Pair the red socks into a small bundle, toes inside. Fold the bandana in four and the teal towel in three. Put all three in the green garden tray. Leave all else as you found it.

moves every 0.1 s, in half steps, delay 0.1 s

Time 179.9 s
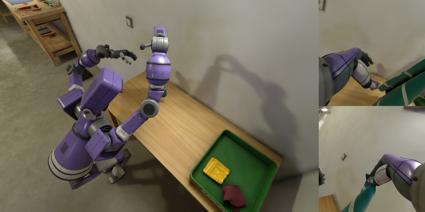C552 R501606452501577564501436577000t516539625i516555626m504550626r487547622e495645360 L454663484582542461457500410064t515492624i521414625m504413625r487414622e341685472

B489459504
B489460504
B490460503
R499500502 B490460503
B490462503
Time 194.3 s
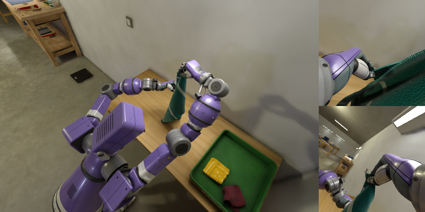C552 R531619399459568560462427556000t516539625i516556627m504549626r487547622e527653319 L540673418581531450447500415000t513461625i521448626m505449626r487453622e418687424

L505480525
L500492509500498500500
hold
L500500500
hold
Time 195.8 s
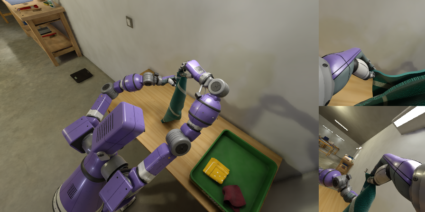C552 R531619399459568560462427556000t516539625i516556627m504549626r487547622e527653319 L541668423581531450448500415000t513461625i521448626m505449626r487453622e420685423

hold
hold
hold
R503504499506502485500 L495498504506498501500
R505508498510502471500 L491496509514498503500e493486501
R505510498512504463500 L490496511516498504500e488484501
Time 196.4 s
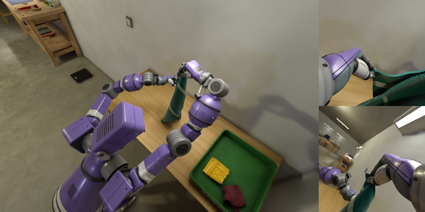C552 R532619399464569562457428555000t517539625i516556627m504549626r487547622e527654319 L540668424581533452448502414000t513461625i521448626m505449626r487453622e420685423

R505510498512504463500 L490498511515498506500
R507512499512504463500 L491498509515496506500
R507512499512504463500 L491496509518496505500
R507510499512504463500 L489494508516496504500
R505510498512504463500 L488492510516498504500
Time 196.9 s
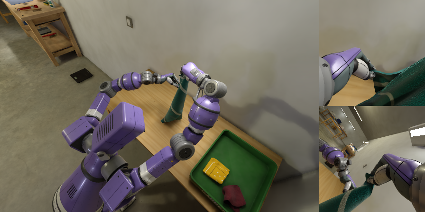C552 R535622399490569571437440549000t517539625i516556627m504549626r487547622e531657316 L538668427581543460450513414000t513461625i521448626m505449626r487453622e417681423

R505510498510504463500e515510479 L487492511516498504500
R507508499509504464500 L487492511516496504500
R505504498511504465500 L488488510518496505500
R505506498511504465500 L488486510517498506500
R508506497510504463500 L488486510515498506500
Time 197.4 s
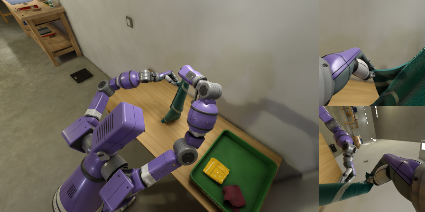C552 R537624399514561578422459547000t517539625i516556626m504549626r487547622e535660311 L534665430580552469452524416000t513461625i521448626m505449626r487453622e415679423

R507506499509504464500 L486486509516496504500
R509506500508504463500 L486484511518496505500
R509506500506506462500 L486484511518496505500
R509504500503506463500 L486480511518496505500
R509504500501506462500 L485478508518496505500
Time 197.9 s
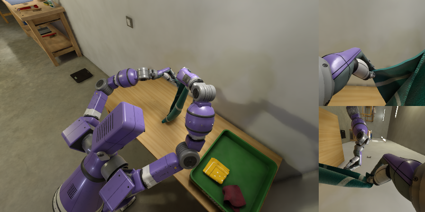C552 R540625399536546581414483548000t518539625i516556626m504548626r487547622e538663308 L531662433578559480453534418000t513461625i521448626m505449626r487453622e413675423

R507502499499506463500 L485476508518498505500
R509502500499508463500 L485476508518498505500
R508502502497508462500 L486474509518496505500e491480495
R511504501497506462500 L486472506518496505500e492474494
R509502500497506462500 L486474506518496505500
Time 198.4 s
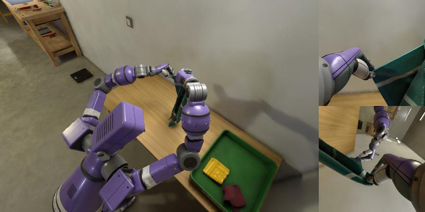C552 R543625399554531578416513553000t518539625i516555626m504548626r487547622e538662306 L527655436576565492454545423000t513461625i521448626m505449626r487453622e411671422

R511502501495508461500 L487472504520496506500
R509498500495508461500e498490490 L487470503520496506500
R510500498494506463500t500528487e499490488 L487470503518496505500
R512500499494506463500e499492488 L487468503518496505500
R513500502494506463500 L489470503518498505500
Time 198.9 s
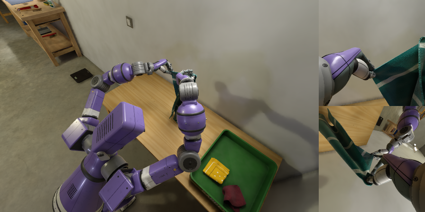C552 R547625399567513573429542557000t519540625i516555626m504548626r487547622e538660304 L523648437573568506454555430000t513462625i521448626m505449626r487453622e410665421

R511500501492506462500 L489470503520498506500
R512500499491506464500 L490472502518496505500
R514498498489508465500 L491470500518496505500e511494497
R514498498489508465500 L491472500518496505500e513496497
R513498500487508464500 L492472503518496505500
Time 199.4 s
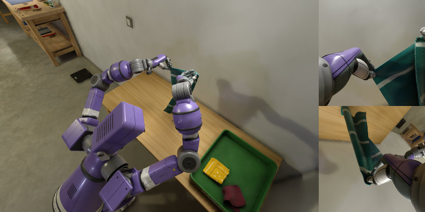C552 R550624399572496570450566556000t519540625i516556626m504547625r487547622e537658303 L521640437569570519453564439000t513461625i521448626m505449626r487453622e411662419

R514498498485508463500 L492470503518496505500e507490495
R514498498484508465500 L493472501518496505500e509494496
R514498498486508466500 L493474501518496505500e511496497
R517498497486508466500e499502506 L495474502516496504500e511496497
R518498496486508466500e500506509 L495476502513496505500e511496497
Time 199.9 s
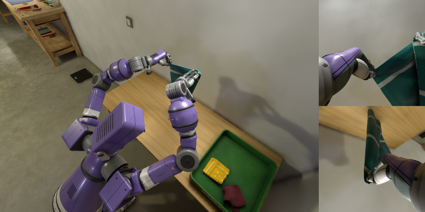C552 R552623400571480567478585548000t521542624i516556627m504546625r487547622e536656303 L519632437565568532452571448000t513461625i521448626m505449626r487453622e414660418

R519498498484510465500 L496478503513496505500e509496496
R520498497486510466500 L495480504513496505500e511498497
R521496495486510466500 L495480504514496503500
R521498495486510466500e504514509 L497480505513496502500
R522498496486510466500 L497480505512496504500
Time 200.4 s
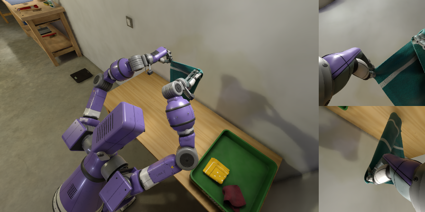C552 R555622400567467567509592537000t521543624i516556626m504545624r487547622e536656304 L519627437562566542450575456000t513461625i521447626m505449626r487453622e417659416

R522500496488510467500 L496482507512496504500
R517498493493508478500 L495488506e504504500
Le506504501
R500500500498502499500 L500500500502500501500
hold
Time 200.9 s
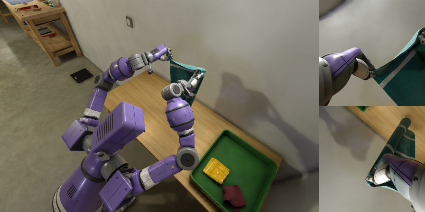C552 R558622400563459566528591530000t521543624i516555626m504544624r487547622e537658305 L519623438560565547450576460000t513461625i521448626m505449626r487453622e419657416

hold
hold
hold
hold
hold
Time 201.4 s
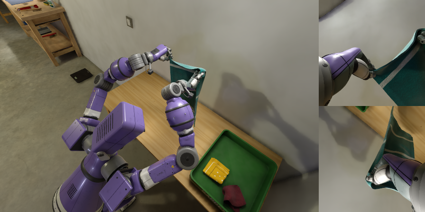C552 R558622400563460566528591529000t521543624i516555626m504544624r487547622e536658305 L519623438560564548449577460000t513461625i521448626m505449626r487453622e418657415

hold
hold
hold
hold
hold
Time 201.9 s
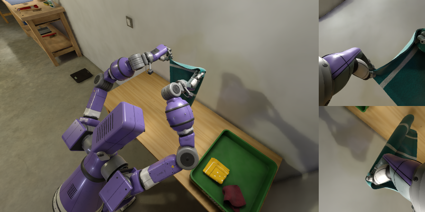C552 R558622400563460566528591529000t521543624i516555626m504544624r487547622e536657305 L519623438560564548449577460000t513461625i521448626m505449626r487453622e418657415

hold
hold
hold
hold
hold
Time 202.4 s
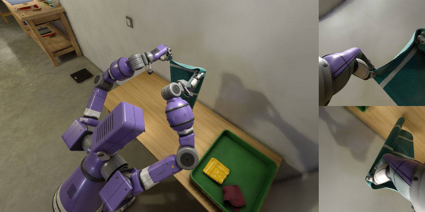C552 R558622400563460566528591529000t521543624i516555626m504544624r487547622e536658305 L519623438560564548449577460000t513461625i521448626m505449626r487453622e418657415

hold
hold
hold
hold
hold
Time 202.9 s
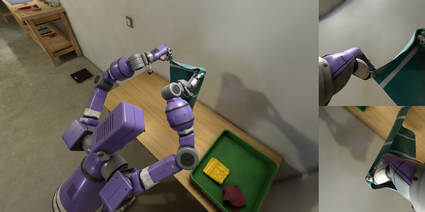C552 R558622400563460566528591529000t521543624i516555626m504544624r487547622e536658305 L519623438560564548449577460000t513461625i521448626m505449626r487453622e418657415

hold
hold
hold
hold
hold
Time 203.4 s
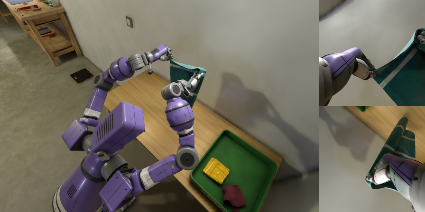C552 R558622400563460566528591529000t521543624i516555626m504544624r487547622e536658305 L519623438560564548449577460000t513461625i521448626m505449626r487453622e418657415

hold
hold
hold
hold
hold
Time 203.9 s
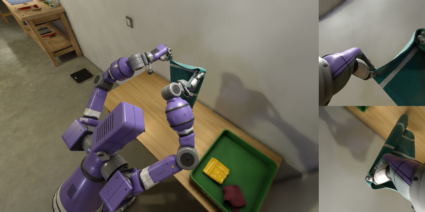C552 R558622400563460566528591529000t521543624i516555626m504544624r487547622e536658305 L519623438560564548449577460000t513461625i521448626m505449626r487453622e418657415

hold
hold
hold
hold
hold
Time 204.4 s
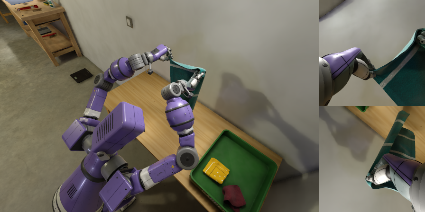C552 R558622400563460566528591529000t521543624i516555626m504544624r487547622e536658305 L519623438560564548449577460000t513461625i521448626m505449626r487453622e418657415

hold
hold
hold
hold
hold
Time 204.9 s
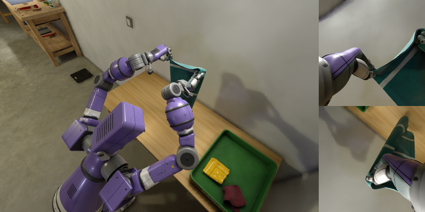C552 R558622400563460566528591529000t521543624i516555626m504544624r487547622e536658305 L519623438560564548449577460000t513461625i521448626m505449626r487453622e418657415

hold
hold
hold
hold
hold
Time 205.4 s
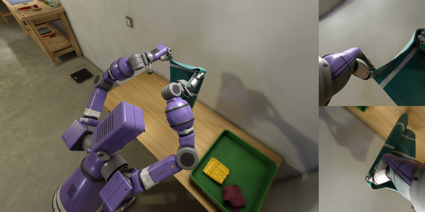C552 R558622400563460566528591529000t521543624i516555626m504544624r487547622e536658305 L519623438560564548449577460000t513461625i521448626m505449626r487453622e418657415

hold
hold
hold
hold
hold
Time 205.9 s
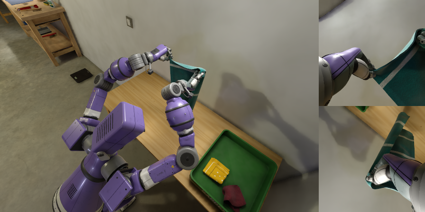C552 R558622400563460566528591529000t521543624i516555626m504544624r487547622e536658305 L519623438560564548449577460000t513461625i521448626m505449626r487453622e418657415

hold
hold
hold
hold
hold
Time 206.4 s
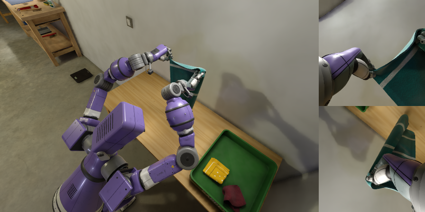C552 R558622400563460566528591529000t521543624i516555626m504544624r487547622e536658305 L519623438560564548449577460000t513461625i521448626m505449626r487453622e418657415

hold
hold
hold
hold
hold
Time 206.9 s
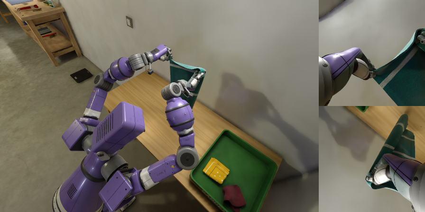C552 R558622400563460566528591529000t521543624i516555626m504544624r487547622e536658305 L519623438560564548449577460000t513461625i521448626m505449626r487453622e418657415

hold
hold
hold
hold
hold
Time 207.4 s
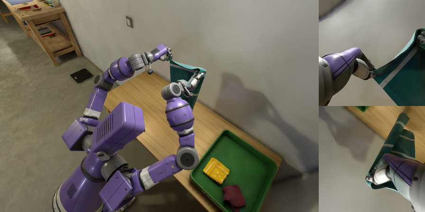C552 R558622400563460566528591529000t521543624i516555626m504544624r487547622e536658305 L519623438560564548449577460000t513461625i521448626m505449626r487453622e418657415

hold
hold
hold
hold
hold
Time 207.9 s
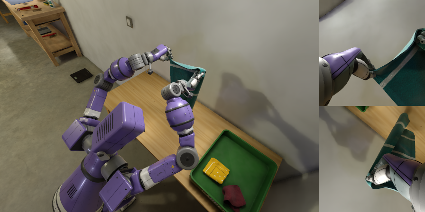C552 R558622400563460566528591529000t521543624i516555626m504544624r487547622e536658305 L519623438560564548449577460000t513461625i521448626m505449626r487453622e418657415

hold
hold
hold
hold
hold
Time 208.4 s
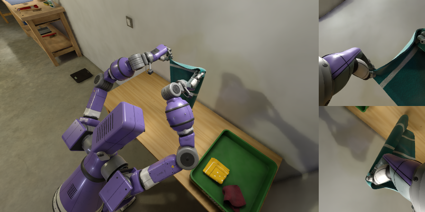C552 R558622400563460566528591529000t521543624i516555626m504544624r487547622e536658305 L519623438560564548449577460000t513461625i521448626m505449626r487453622e418657415

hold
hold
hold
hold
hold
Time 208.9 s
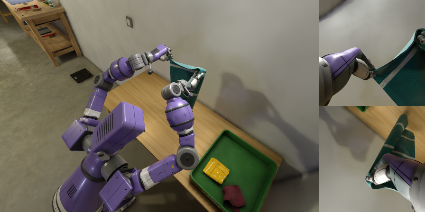C552 R558622400563460566528591529000t521543624i516555626m504544624r487547622e536658305 L519623438560564548449577460000t513461625i521448626m505449626r487453622e418657415

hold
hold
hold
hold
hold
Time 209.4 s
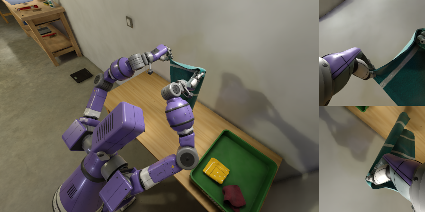C552 R558622400563460566528591529000t521543624i516555626m504544624r487547622e536658305 L519623438560564548449577460000t513461625i521448626m505449626r487453622e418657415

R508504497491494509500 L501496507
R513510493482486518500 L501492516
R515512492477484522500 L501488521
R515512492476484524500 L499488520
R514512494476484524500 L498488521
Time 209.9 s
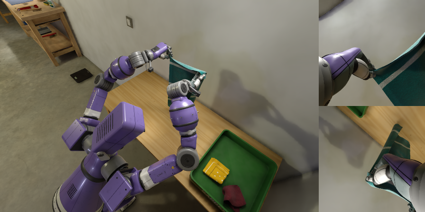C552 R561625399560479577512598517000t521543624i516555626m504544624r487547622e536656305 L519621441560564548449576460000t513461625i521448626m505449626r487453622e419657415

R512512495480484521500 L499488520
R508508497488490514500 L501492512
hold
hold
L496500503
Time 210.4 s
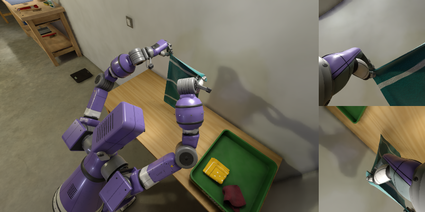C552 R562627398555493583500600508000t521543624i516555626m504544624r487547622e534655306 L519620444560564548449577460000t513461625i521448626m505449626r487453622e420656414

hold
hold
hold
hold
hold
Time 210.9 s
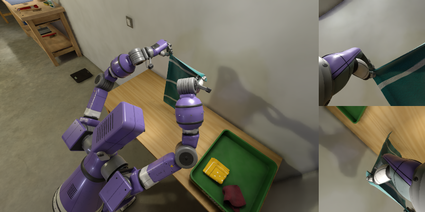C552 R562627398555493583500600508000t521543624i516555626m504544624r487547622e534655306 L519620444560564548449577460000t513461625i521448626m505449626r487453622e420656414

hold
hold
hold
hold
hold
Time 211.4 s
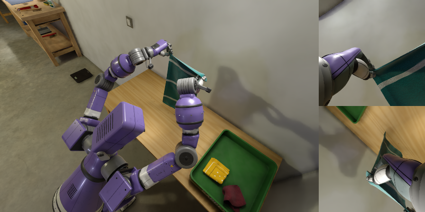C552 R562627398555493583500600508000t521543624i516555626m504544624r487547622e534655306 L519620444560564548449577460000t513461625i521448626m505449626r487453622e420656414

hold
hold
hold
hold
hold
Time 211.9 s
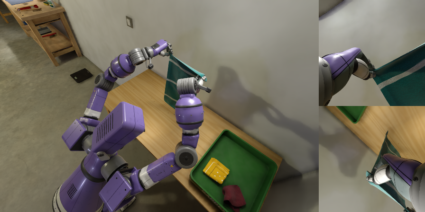C552 R562627398555493583500600508000t521543624i516555626m504544624r487547622e534655306 L519620444560564548449577460000t513461625i521448626m505449626r487453622e420656414

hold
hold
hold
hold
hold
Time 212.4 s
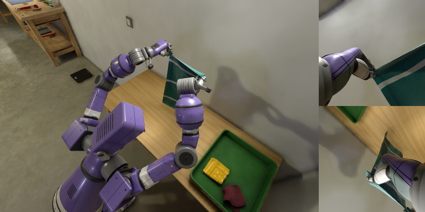C552 R562627398555493583500600508000t521543624i516555626m504544624r487547622e534655306 L519620444560564548449577460000t513461625i521448626m505449626r487453622e420656414

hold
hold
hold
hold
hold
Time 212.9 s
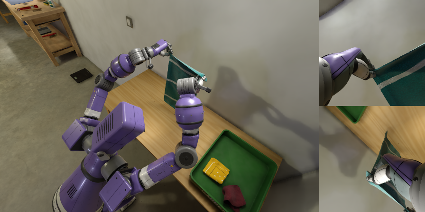C552 R562627398555493583500600508000t521543624i516555626m504544624r487547622e534655306 L519620444560564548449577460000t513461625i521448626m505449626r487453622e420656414

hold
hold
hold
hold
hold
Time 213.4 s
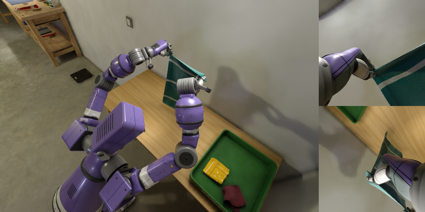C552 R562627398555493583500600508000t521543624i516555626m504544624r487547622e534655306 L519620444560564548449577460000t513461625i521448626m505449626r487453622e420656414

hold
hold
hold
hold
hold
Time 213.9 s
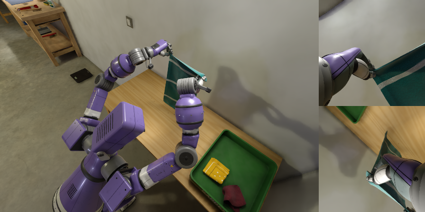C552 R562627398555493583500600508000t521543624i516555626m504544624r487547622e534655306 L519620444560564548449577460000t513461625i521448626m505449626r487453622e420656414

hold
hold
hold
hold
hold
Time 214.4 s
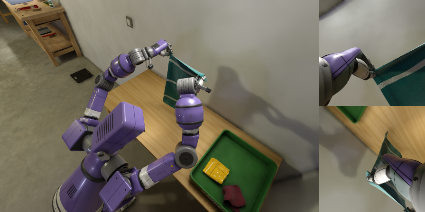C552 R562627398555493583500600508000t521543624i516555626m504544624r487547622e534655306 L519620444560564548449577460000t513461625i521448626m505449626r487453622e420656414

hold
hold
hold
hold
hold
